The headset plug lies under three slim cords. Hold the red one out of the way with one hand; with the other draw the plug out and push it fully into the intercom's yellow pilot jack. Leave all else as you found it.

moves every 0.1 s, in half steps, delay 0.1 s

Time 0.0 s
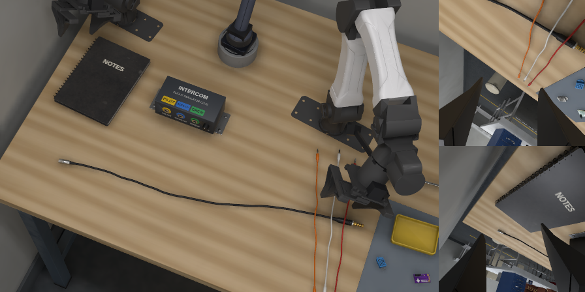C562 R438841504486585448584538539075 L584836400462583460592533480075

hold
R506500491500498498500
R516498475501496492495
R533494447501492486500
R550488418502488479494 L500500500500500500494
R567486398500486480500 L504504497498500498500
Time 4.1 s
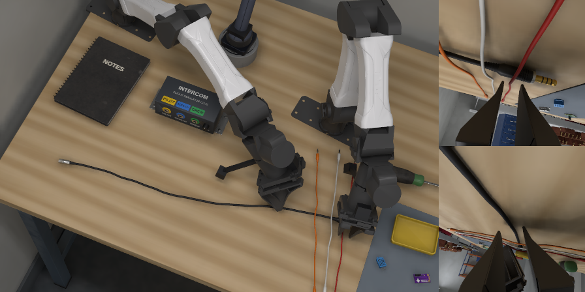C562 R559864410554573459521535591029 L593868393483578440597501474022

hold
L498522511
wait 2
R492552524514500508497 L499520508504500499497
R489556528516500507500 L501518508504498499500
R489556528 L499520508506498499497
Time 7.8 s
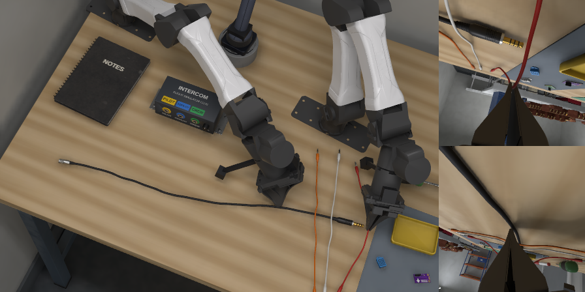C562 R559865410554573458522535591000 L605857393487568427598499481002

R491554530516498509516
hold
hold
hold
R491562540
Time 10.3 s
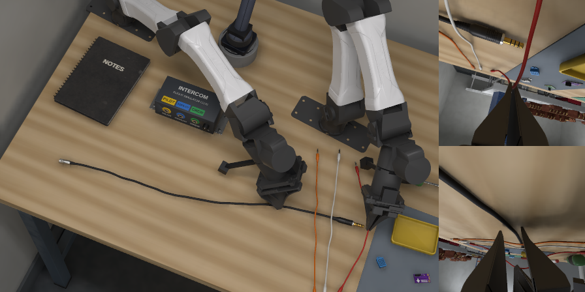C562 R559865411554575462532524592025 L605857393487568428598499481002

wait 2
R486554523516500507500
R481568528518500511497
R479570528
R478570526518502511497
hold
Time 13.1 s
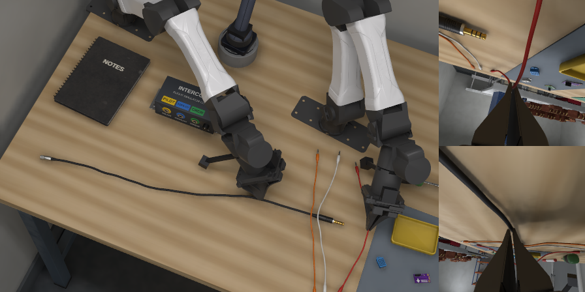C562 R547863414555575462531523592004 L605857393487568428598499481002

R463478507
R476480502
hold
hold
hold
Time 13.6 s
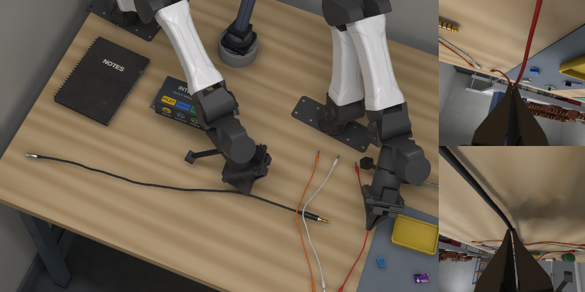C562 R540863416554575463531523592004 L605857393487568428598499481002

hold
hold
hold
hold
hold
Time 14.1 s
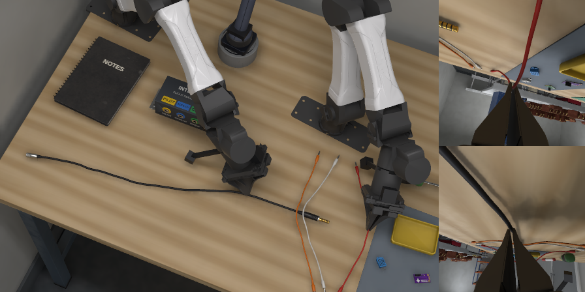C562 R540863416554575463531523592004 L605857393487568428598499481002

hold
hold
R508462501497498494500
R519446503499498492500
R524428498498500488500
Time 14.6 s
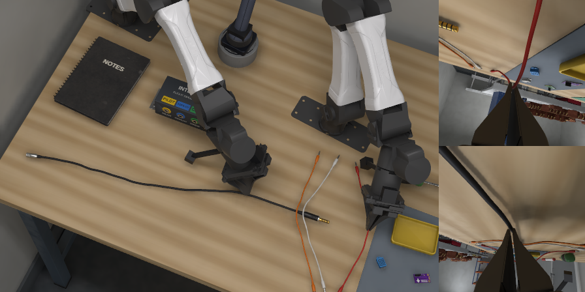C562 R541862416555575463531523592004 L605857393487568428598499481002

R531414492493500485500
R537410493492498481500
R544410494492496481500
R549418491492496479500
R555428488492498477500
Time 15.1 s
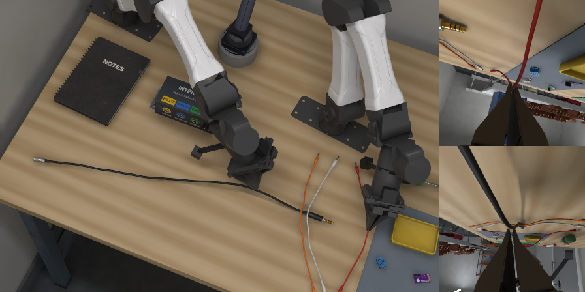C562 R545851415560570462533521592004 L605857393487568428598499481002

R553438488494498477500
R550438487492498477500
R548442485492498477500
R545450490494498479500
R541458492497498482500
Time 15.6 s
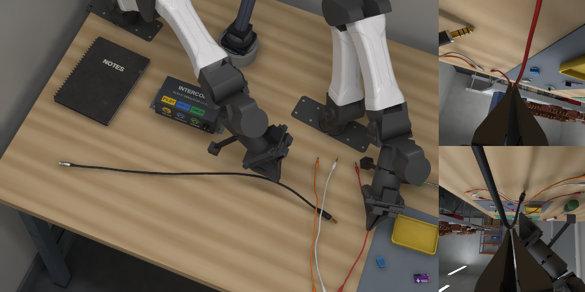C562 R555835412571557458537521591004 L605857393487568428598499481002

R537462493497496484500
R528474495
R518486499
R513496502499498496500
hold
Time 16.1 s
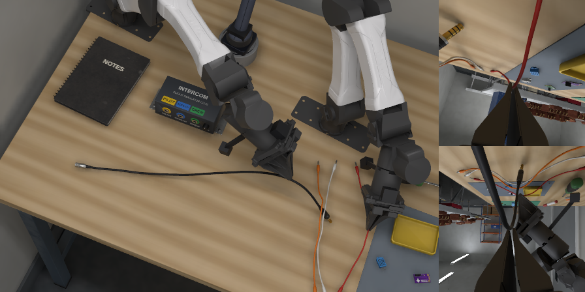C562 R560828410576549457538519590004 L605857393487568428598499481002

hold
hold
R517466505496498491500
R521430504493498483500
R514402501490498477500
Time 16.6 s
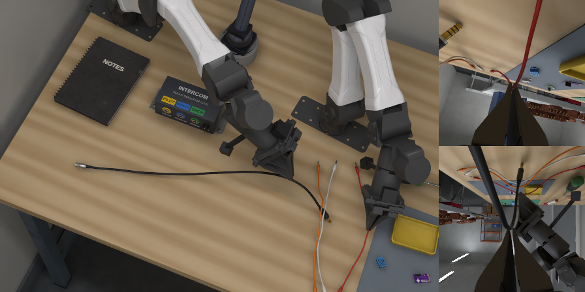C562 R560826410576548457539519590004 L605857393487568428598499481002

R506382499487498474500
R503382504487498476500
R496388503486498480500
R492406499
R492428499488500488500
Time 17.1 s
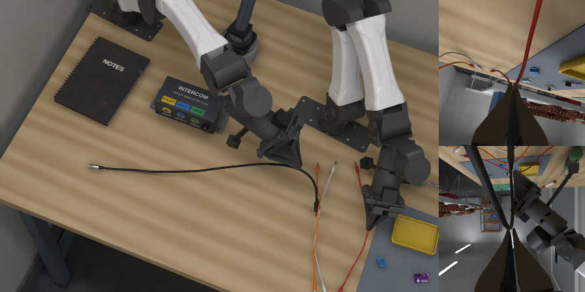C562 R562815410581539457541515590004 L605857393487568428598499481002

hold
hold
hold
hold
hold
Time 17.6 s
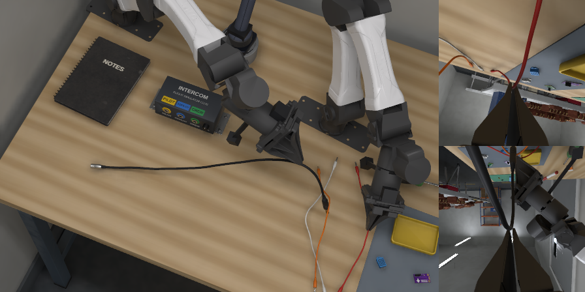C562 R561810410582535455542517589004 L605857393487568428598499481002

hold
hold
hold
hold
hold
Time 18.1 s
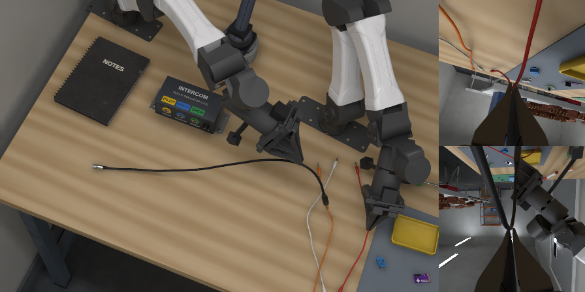C562 R561810410582535455541517589004 L605857393487568428598499481002

hold
hold
hold
hold
hold
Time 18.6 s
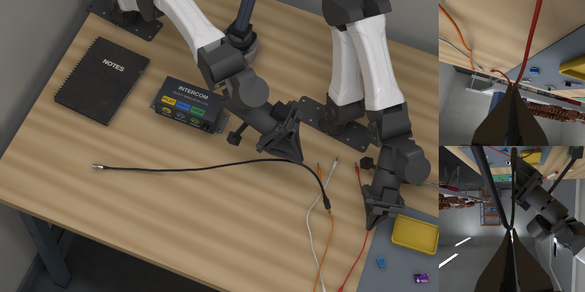C562 R561810410582535455542517589004 L605857393487568428598499481002

hold
hold
hold
hold
hold
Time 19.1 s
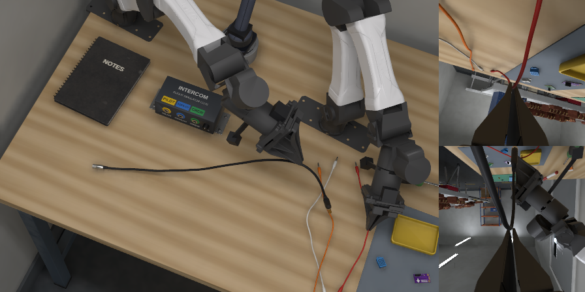C562 R561810410582535455542517589004 L605857393487568428598499481002

hold
hold
hold
hold
hold
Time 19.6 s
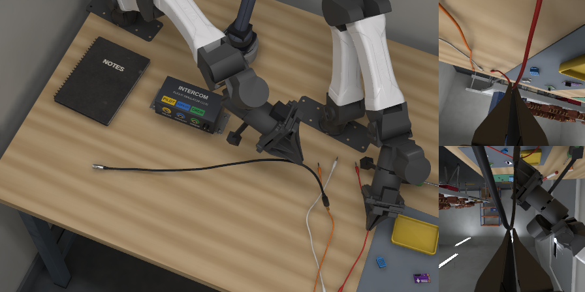C562 R561810410582535455542517589004 L605857393487568428598499481002

hold
hold
hold
hold
hold
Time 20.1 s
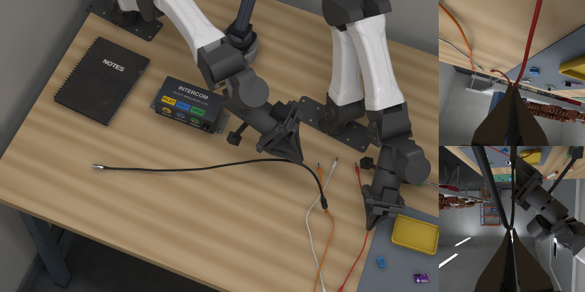C562 R561810410582535455542517589004 L605857393487568428598499481002

hold
hold
hold
hold
hold
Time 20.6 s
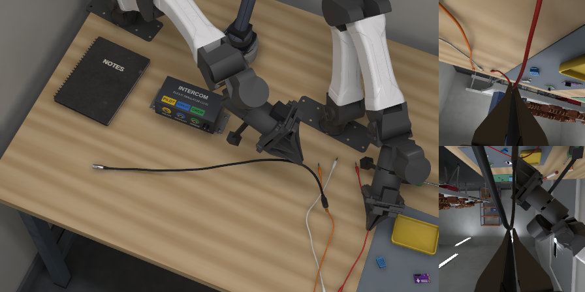C562 R561810410582535455542517589004 L605857393487568428598499481002

hold
hold
hold
hold
hold
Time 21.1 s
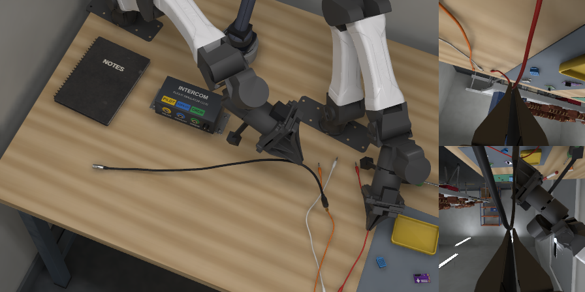C562 R561810410582535455542517589004 L605857393487568428598499481002

hold
hold
hold
hold
hold
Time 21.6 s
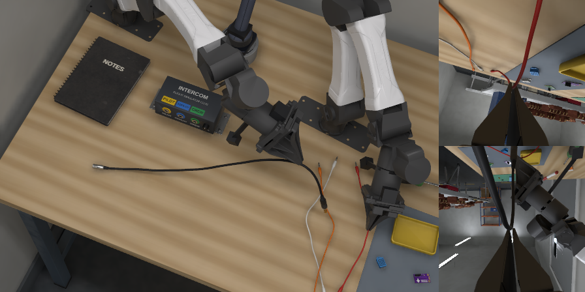C562 R561810410582535455542517589004 L605857393487568428598499481002

hold
hold
hold
hold
hold
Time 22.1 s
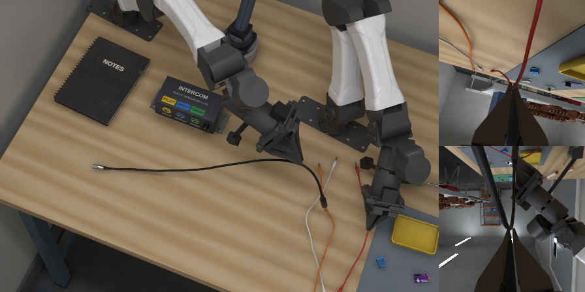C562 R561810410582535455542517589004 L605857393487568428598499481002

hold
R484488515498494502500
R469508530501486508500
R450512550501478514500
R436502563497472515500
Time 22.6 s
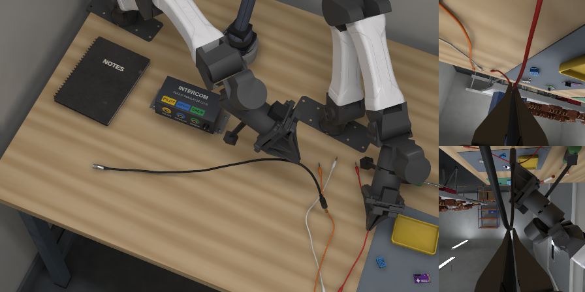C562 R559813412583538459538517591004 L605857393487568428598499481002

R424494573495468517500
R414494575495466517500
R410500565495466519500
R409508549493468520500
R422518527495476519500
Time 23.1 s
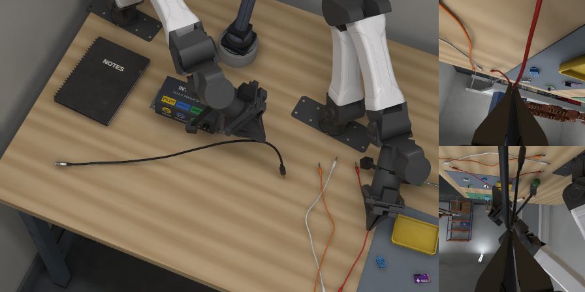C562 R541817426583551479510523597004 L605857393487568428598499481002

R434522508497484515500
R448522493496488513500
R450532485496490513500
R439554479499488516500
R422572474500488520500
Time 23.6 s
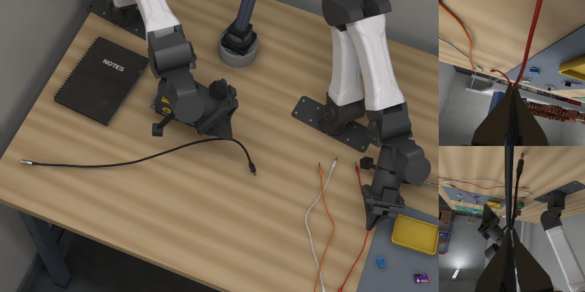C562 R526823429577563489492526596004 L605857393487568428598499481002

R419584470498490523500
R426588471496492521500
R437588477495492519500
R442590482495494519500
R448590485497494517500
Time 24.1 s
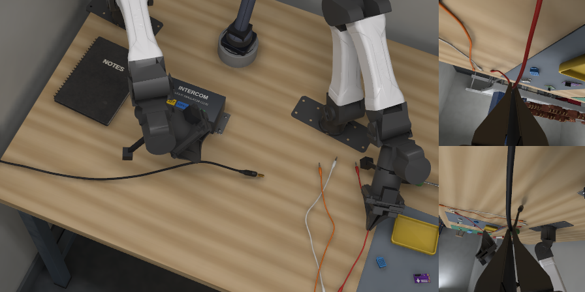C562 R510840423567574493480527594004 L605857393487568428598499481002

R453590488499496514500
R457588490498498513500
R460584493498500513500
R464574492500500512500
R468564494502500510500
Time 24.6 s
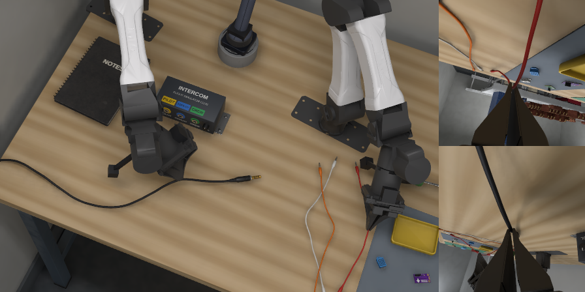C562 R501858421560580493474528592004 L605857393487568428598499481002

R477546496
R486530501501500504500
R490520500
hold
hold
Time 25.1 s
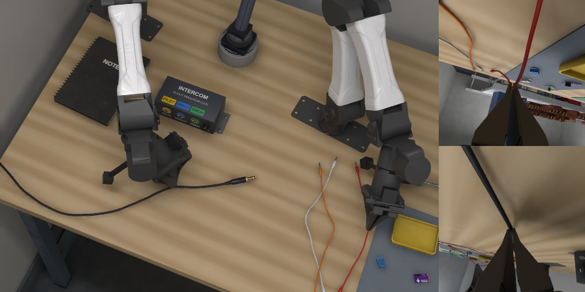C562 R498864420558581493473528592004 L605857393487568428598499481002

hold
hold
hold
hold
R491514498501500504514
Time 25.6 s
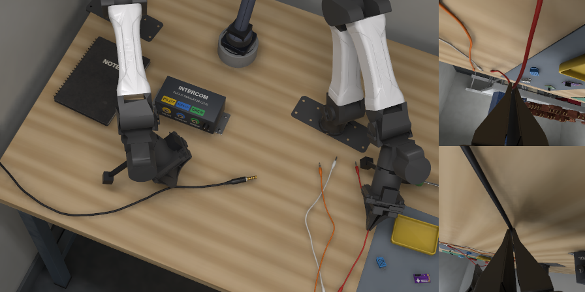C562 R498864420558581493473527592004 L605857393487568428598499481002

hold
hold
hold
R491512498
R496488501502508502500
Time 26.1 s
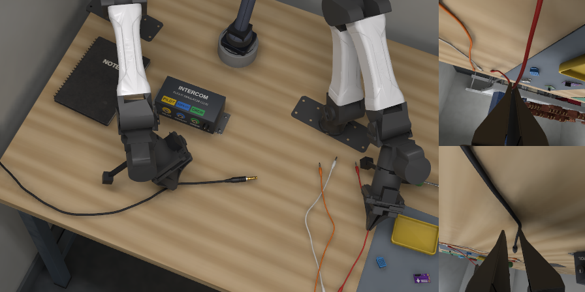C562 R498864420557582493472527592018 L605857393487568428598499481002

R503460504506516501500
R507454503514530501500
R512460500521540502500
R524466498525552502500
R532472498531564500503
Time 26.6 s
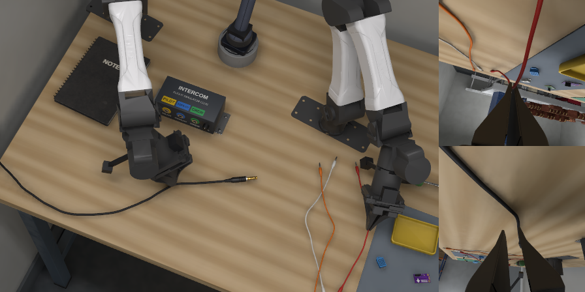C562 R499860421556583492490517598018 L605857393487568428598499481002

R537486501536572499500
R537498503540576499500
R536508508542574496500
R538508507540576495500
R542506507540576495500
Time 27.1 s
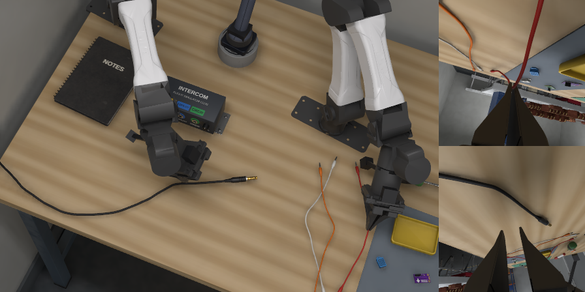C562 R507854421551584483546489588021 L605857393487568428598499481002

R547504503538578495503
R547506503537578493500
R546510506539578493500
R545514502538578495500
R545518502538580495500
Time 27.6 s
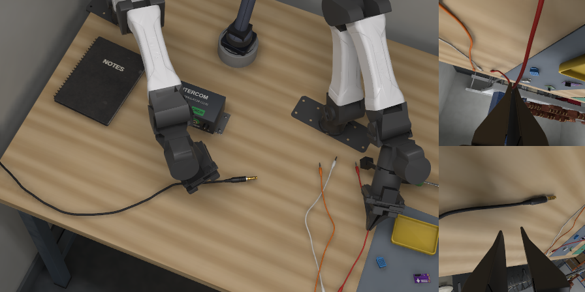C562 R517854423545587480587463534024 L605857393487568428598499481002

R544518506540582497500
R542520507540582497503
R539528511541582501500
R535534516541582503500
R532526517539584503500
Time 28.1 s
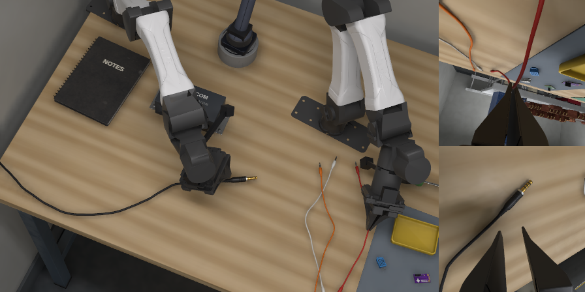C562 R528855424535591481582460460027 L605857393487568428598499481002

R527514515535582504500
R521508512529576505500
R514504512523564506500
R510500510517550505500
R508498509511536504500
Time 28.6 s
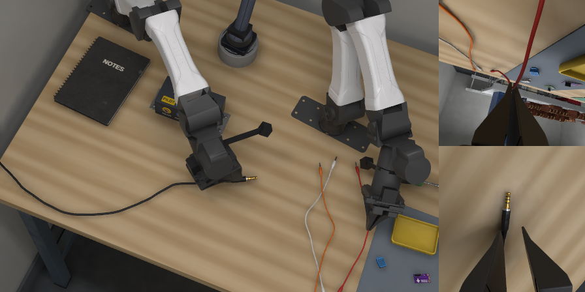C562 R534858425524596485538477411027 L605857393487568428598499481002

R503496506505522503500
R501494506
hold
R501486504498500500500
hold
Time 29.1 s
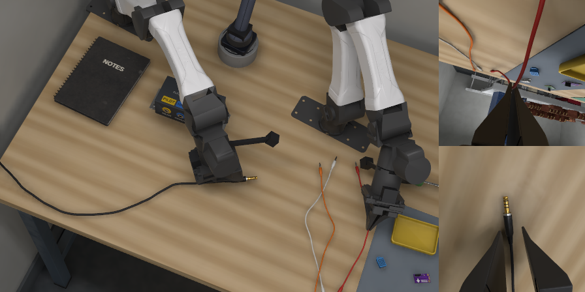C562 R535860426520597487523483404027 L605857393487568428598499481002

R501486504498500500503
R505502503500502500500
R509522502504506497500
R510538500506508497500
R508548501508508497500
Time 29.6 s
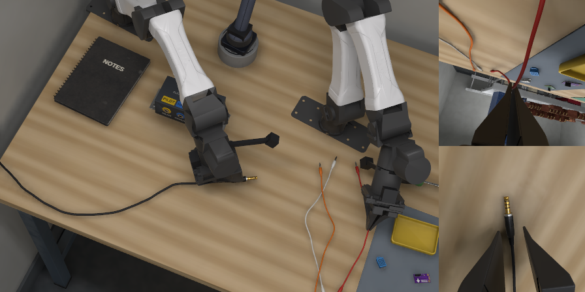C562 R535861426520597488521484404030 L605857393487568428598499481002

R507550503
R506550509
R497548517511502502497
R493548528517502505500
R495540527515500505500
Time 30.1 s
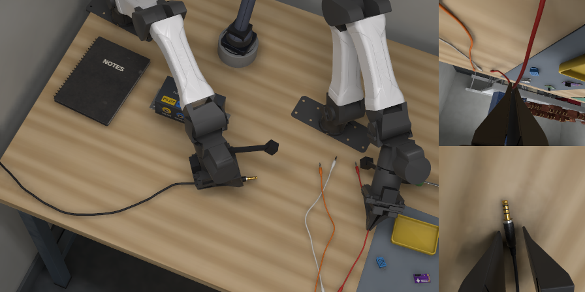C562 R536867426521597489518485403027 L605857393487568428598499481002

hold
R495540525515500505497
hold
R494538523513500506476
hold
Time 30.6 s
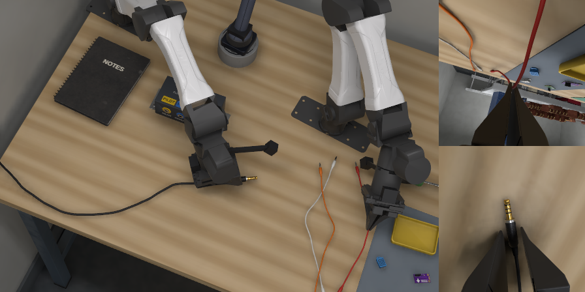C562 R536867426520597490518486403024 L605857393487568428598499481002

hold
hold
hold
hold
hold
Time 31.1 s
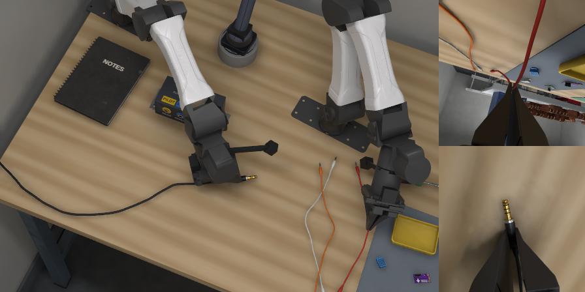C562 R536867426520597490518487402012 L605857393487568428598499481002

R498504513499498504500
R501470504485494505500
R496442503471492509500
R496416501464488513500
R496394499460486514500
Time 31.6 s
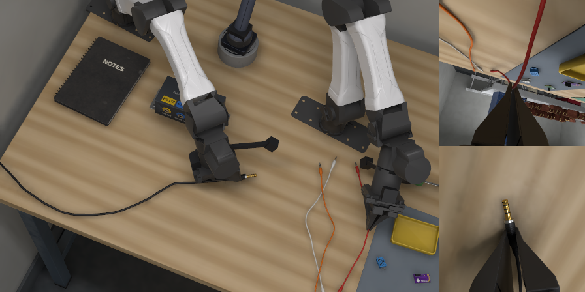C562 R535865427517597484520481404012 L605857393487568428598499481002

R495382495456484514500
R492378499458484516500
R491382506463482519500
R491388508465482521500
R493390507465482521500
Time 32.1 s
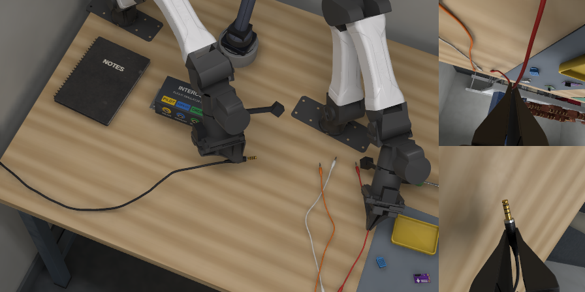C562 R533842427508590457536457417012 L605857393487568428598499481002

R496382501461484517500
R499376496460484515500
R501386494463488511500
R503408493470490505500
R501438496
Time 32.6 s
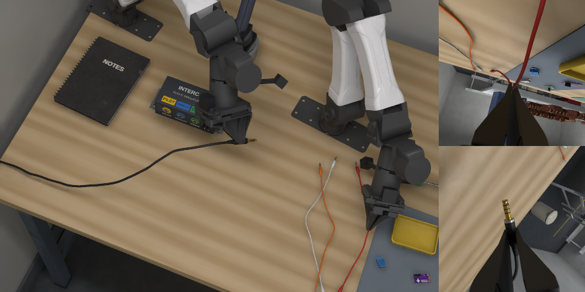C562 R532822428502578437553446434012 L605857393487568428598499481002

hold
hold
hold
hold
hold
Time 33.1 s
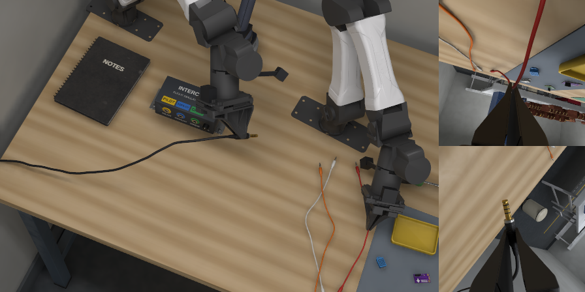C562 R532818427503575434555444438012 L605857393487568428598499481002

hold
hold
R510484498493494497500
R518492497495488495500
R532488496492480489500
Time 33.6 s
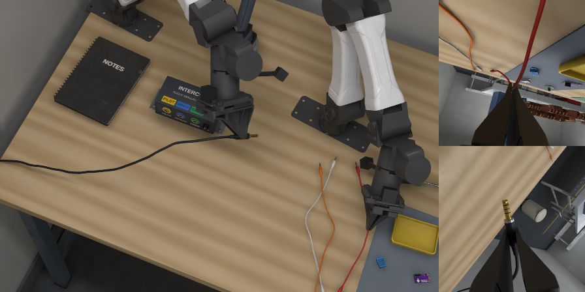C562 R532818427504575434556443439012 L605857393487568428598499481002

R544480498489472486500
R552474495487468482500
R555466492484466481500
R555460490484464479500
R559456487482462477500
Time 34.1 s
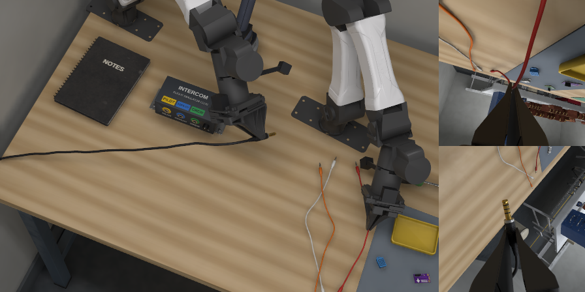C562 R543816426527569433561434456012 L605857393487568428598499481002

R557462488482462477500
R556468486484464479500
R556476484486466480500
R556480484487466482500
R556478486484464481500
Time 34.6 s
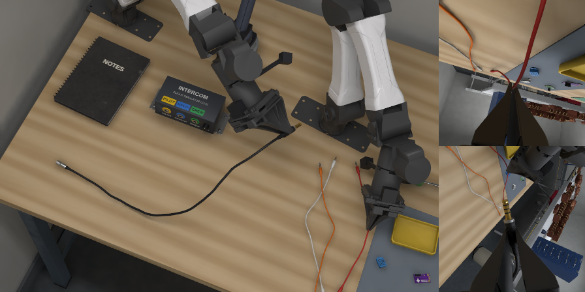C562 R556809425557555438557420482012 L605857393487568428598499481002

R554472486482464481500
R548472487484464479500
R535480492488464480500
R494514501504472487500
R453548511518482497500
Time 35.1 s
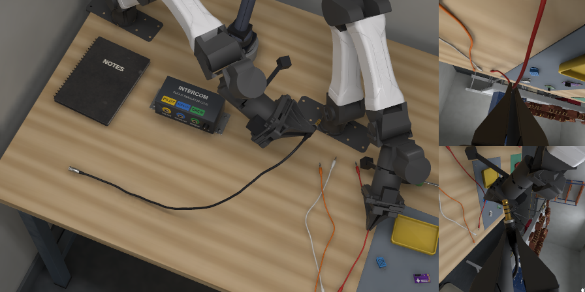C562 R566806424579541455547412502012 L605857393487568428598499481002

R426572518529488505500
R414576530532490508500
R409560537532490506500
R406544542527490505500
R404530544523490504500
